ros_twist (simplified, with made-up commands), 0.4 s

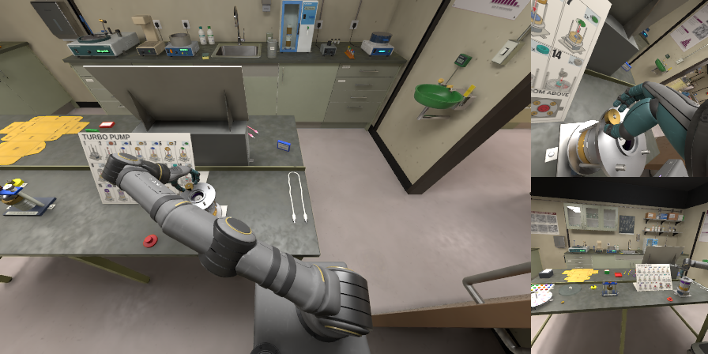R 391 428 198, 4 -4 -100, 74 -67 5, 33, tips 12 16 104, 20 62 105, 6 62 105. Base. Head 0 50. Camera 16 160 688, 64 0 -77, 0 -100 0

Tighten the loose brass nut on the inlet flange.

twist: {linear: {x: -0.001, y: -0.002, z: 0.008}, angular: {x: 0.00, y: 0.00, z: 0.01}}
gripper: {position: 0.034}
thumb: {thumb_x: 0.000, thumb_y: 0.000, thumb_z: 0.000}
index: {index_x: 0.000, index_y: 0.000, index_z: 0.000}
middle: {middle_x: 0.000, middle_y: 0.000, middle_z: 0.000}
cmd_vel: {linear: {x: 0.000, y: 0.000}, angular: {z: 0.000}}
head: {pan: 0.00, tilt: 0.00}
